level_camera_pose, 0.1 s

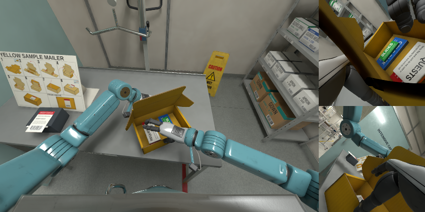R -14 480 230, -54 78 31, -71 -62 32, 96, tips 16 -11 123, 21 102 125, 4 104 125. L -50 528 381, -4 99 13, -95 0 -31, 96, tips 15 10 124, 21 -104 125, 4 -104 125. Base. Head 0 52. Camera 1452, 0 79 61, 100 0 0
R496620308446578531429438532096t500500500i500500500m500500500 L487632345496599513405500469096t500500500i500500500m500500500 B500500500 E500500

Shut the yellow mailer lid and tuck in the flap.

R495617310451580534425441530096t499501501i500502500 L487632345496599513405500468096t500499500
